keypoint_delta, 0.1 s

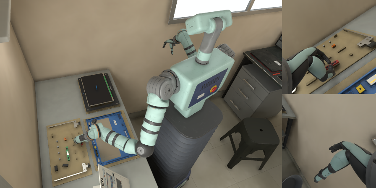R 295 944 1351, 0 100 0, -59 0 81, 81, tips 13 -10 103, 18 89 104, 3 90 105. L -259 1160 654, -11 96 28, 93 0 36, 0, tips 15 -29 91, 16 -46 92, 6 -37 57. Base. Camera 2005, 7 73 68, 100 -9 0

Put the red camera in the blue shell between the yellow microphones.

R500500500500500500500500500 L535490505497500501497500500t500497499i500502499m500500500 B500500500
